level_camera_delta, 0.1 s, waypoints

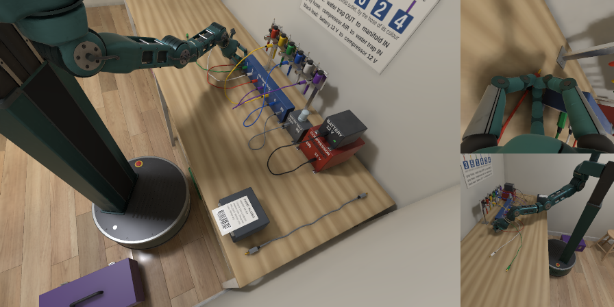R 134 654 1002, 76 64 8, 41 -38 -82, 0, tips 0 -10 148, 1 0 144, -10 6 149. Base. Camera 1432, 8 84 54, 100 -9 0

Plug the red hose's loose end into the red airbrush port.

R500488500500499500535t500529478i474485473m537479462 B500500500
